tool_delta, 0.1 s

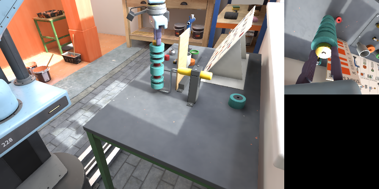R 43 218 671, 0 100 0, -14 0 99, 30. Camera 452, -3 58 81, 100 5 0

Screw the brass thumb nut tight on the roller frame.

R501500500500501519470
